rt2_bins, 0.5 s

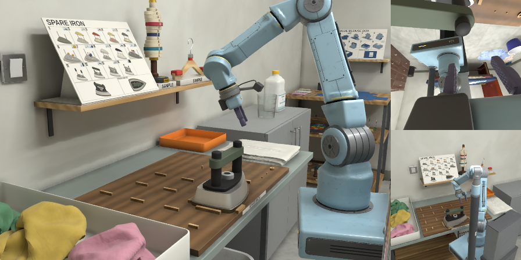R 365 -80 255, -42 -1 -91, 6 -100 -1, 60. Base. Camera 223 1192 513, 22 -95 -22, -97 -23 0

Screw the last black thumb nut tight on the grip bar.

0 122 130 143 128 128 128 42 128 128 128
